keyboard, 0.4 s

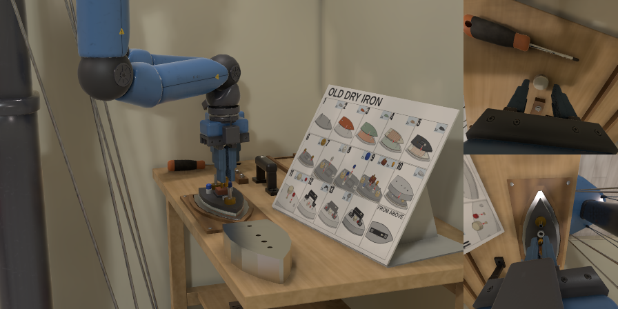R -24 408 1615, 0 100 0, -91 0 -41, 11. L -28 453 1984, 0 100 0, 94 0 35, 46. Base. Camera 1296, -1 22 98, 100 3 0

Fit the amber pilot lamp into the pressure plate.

R> f3 x11
